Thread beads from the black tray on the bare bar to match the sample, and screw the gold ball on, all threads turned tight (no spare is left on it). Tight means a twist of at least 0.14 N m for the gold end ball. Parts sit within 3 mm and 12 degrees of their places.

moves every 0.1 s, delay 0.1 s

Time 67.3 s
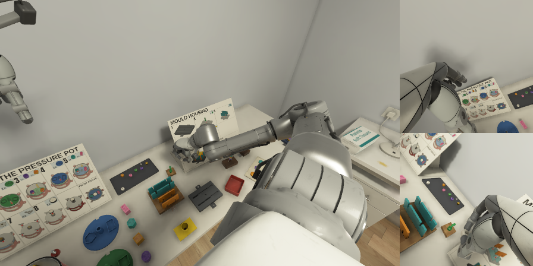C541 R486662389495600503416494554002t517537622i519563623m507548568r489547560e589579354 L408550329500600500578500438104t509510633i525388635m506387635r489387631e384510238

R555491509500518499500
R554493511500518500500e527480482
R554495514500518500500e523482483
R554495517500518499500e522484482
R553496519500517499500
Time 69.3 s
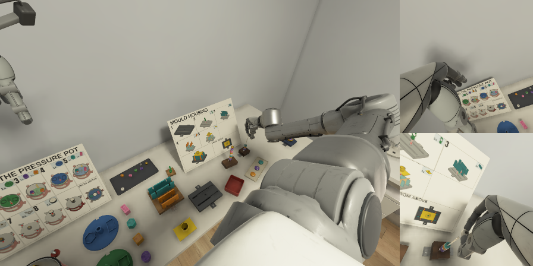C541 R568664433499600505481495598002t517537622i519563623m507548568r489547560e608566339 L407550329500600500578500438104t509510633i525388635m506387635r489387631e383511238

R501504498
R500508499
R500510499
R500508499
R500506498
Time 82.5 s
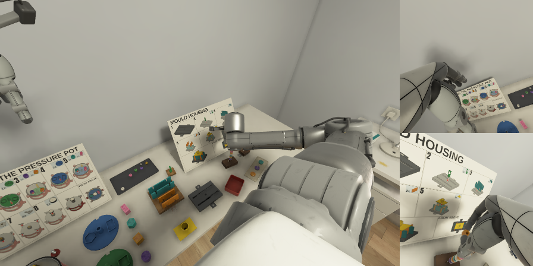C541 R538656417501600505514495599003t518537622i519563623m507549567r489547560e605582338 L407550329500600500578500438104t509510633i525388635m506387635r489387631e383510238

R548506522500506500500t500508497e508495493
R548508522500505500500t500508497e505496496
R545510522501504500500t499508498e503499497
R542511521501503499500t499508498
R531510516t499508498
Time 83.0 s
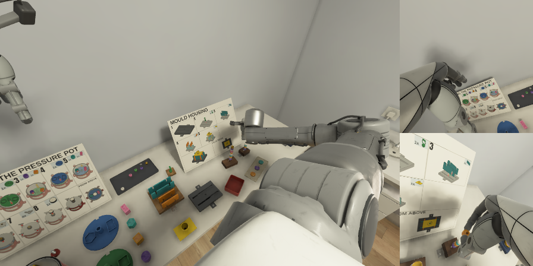C541 R563661429501600504522496597003t517537622i519563623m507549567r489547560e608580335 L407550329500600500578500438104t509510633i525388635m506387635r489387631e383510238

R520507510t499509497
R509503504t499509497
Rt499509497
R500498498501500500500t499509497
Rt499509497
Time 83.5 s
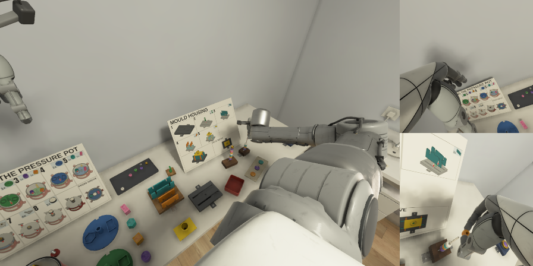C541 R569663433501600505523495597003t517537622i519563623m507549567r489547560e608581335 L407550329500600500578500438104t509510633i525388635m506387635r489387631e383510238

R500500498t499509497
R499504499t499509497
R498508499t499509497
R498509499t499509497
R499508499t499509497
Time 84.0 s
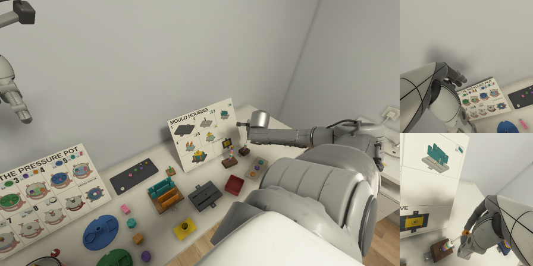C541 R568667433501600505523495597003t518537622i519563623m507549567r489547560e607584335 L407550329500600500578500438104t509510633i525388635m506387635r489387631e383510238

R500506499t499509497
R501505498t499509497
Rt499508497
Rt499508497
Rt499508497
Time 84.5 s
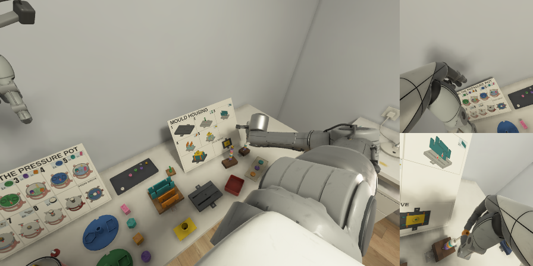C541 R568669433501600505523495597003t518537621i519563623m507549567r489547560e606586334 L407550329500600500578500438104t509510633i525388635m506387635r489387631e383510238

Rt499508498
R500499499t499508498
R500503499t499508498
R500509498t499509497
R500515498t499509497
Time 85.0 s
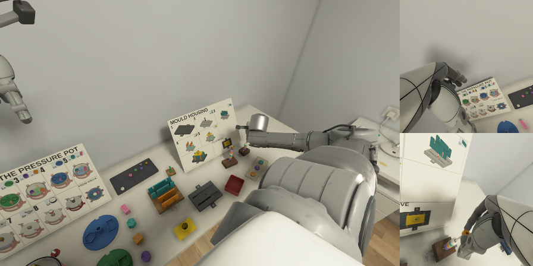C541 R568671433501600505523495597003t517537622i519563623m507549567r489547560e605588334 L407550329500600500578500438104t509510633i525388635m506387635r489387631e383510238

R500519498t499509497
R500516499t499509497e492513501
R500511498t499506498i501493497e493508502
R500505498t500502499i501498499
Rt500499500i500501500
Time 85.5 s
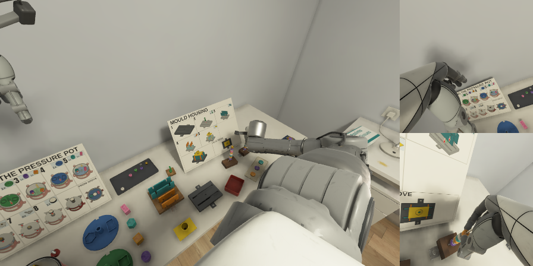C541 R568680433501600505523495597003t517537622i519563623m507549567r489547560e602594334 L407550329500600500578500438104t509510633i525388635m506387635r489387631e383510238

hold
Rt500499500i500501500
Rt500499500
Rt500497500i500503500
hold
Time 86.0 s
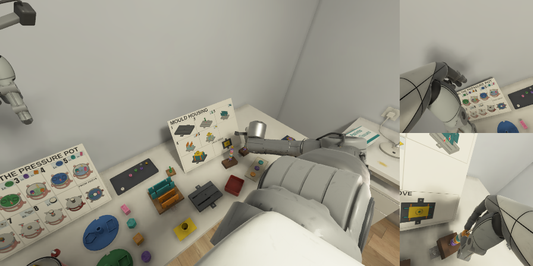C541 R568680433501600505523495597007t517534622i519566624m507549567r489547560e602594334 L407550329500600500578500438104t509510633i525388635m506387635r489387631e383510238

Ri499503500m500499502r500499502
Rm500499506r500498505
R500497498m500498508r500497507
R500489499m500499508r500498507
R500479499m500500506r500499506
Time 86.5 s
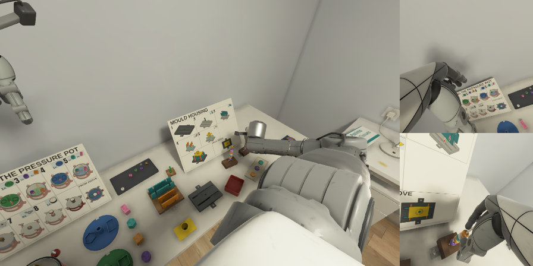C541 R568678433501600505523495597009t517532622i518569624m507547575r489544567e603593334 L407550329500600500578500438104t509510633i525388635m506387635r489387631e383510238

R499467498m500500502
R496459495m500500502
R482460488m500500502
R468467479e503481506
R459475476500498500500e499488507
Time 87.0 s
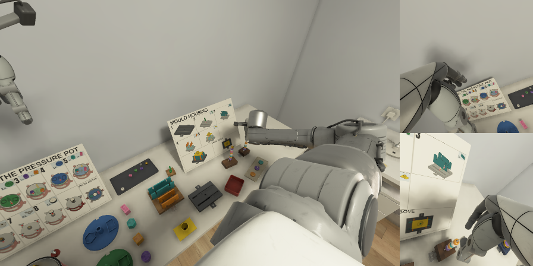C541 R560660428501600506523494597009t517532622i518569624m507547580r489544571e608580335 L407550329500600500578500438104t509510633i525388635m506387635r489387631e383511238

R455481475499496500500e495494509
R453486476499495500500
R452489476499494500500
R451491476499493500500
R451493477500492500500e484509514
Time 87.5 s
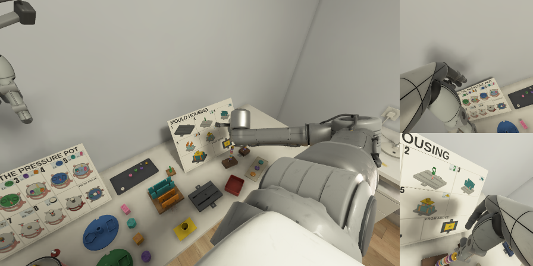C541 R535653416501600505513494599009t517532622i518569624m507547580r489544571e604581339 L407550329500600500578500438104t509510633i525388635m506387635r489387631e383510238

R451496479500491500500e481511515
R450498480499491501500e478515515
R449499481499491501500
R449501481500491500500
R450503482500490500500
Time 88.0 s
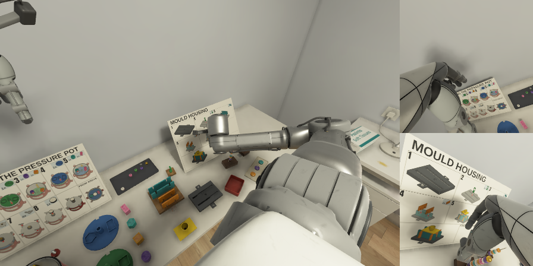C541 R506653405501600506495494600009t517532622i518569624m507547580r489544571e592590346 L407550329500600500578500438104t509510633i525388635m506387635r489387631e384510238

R450505483499490501500
R450507484499490501500e466522511
R450508486500490501500e465521511
R449509487500490501500e463522509
R450511487500490501500e462522506
